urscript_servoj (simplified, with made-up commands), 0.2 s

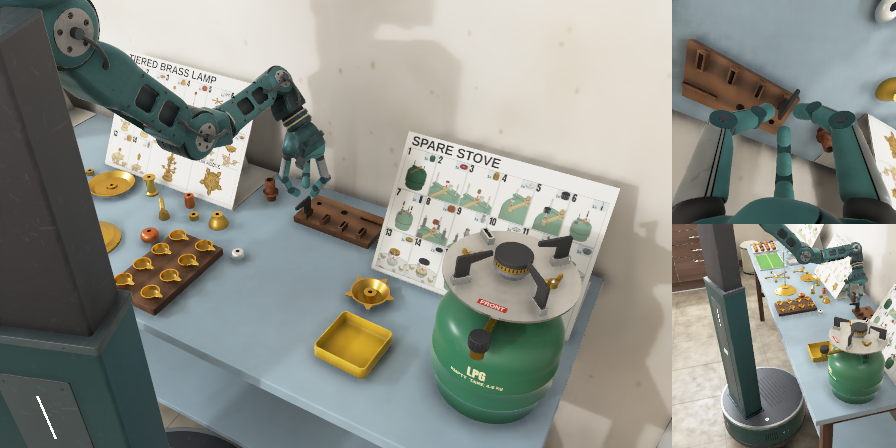R joints 22 34 60 -40 -93 -93, 500 -248 106, -1 0 -100, 38 93 -1, 26, tips 0 -22 153, 18 11 152, -18 10 152. Torso joints 743. Base. Camera -685 -510 928, 79 13 -61, 16 -99 0
servoj([0.3850, 0.5945, 1.0427, -0.7059, -1.6257, -1.6168])
rq_move(211)
set_thumb([0.000, -0.022, 0.153])
set_index([0.018, 0.011, 0.152])
set_middle([-0.018, 0.010, 0.152])
set_torso([0.743])
set_base([0.000, 0.000, 0.0000])

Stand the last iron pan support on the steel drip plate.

servoj([0.3696, 0.6156, 0.9905, -0.6957, -1.6081, -1.5873])
set_middle([-0.018, 0.010, 0.153])
set_base([0.000, 0.000, 0.0003])
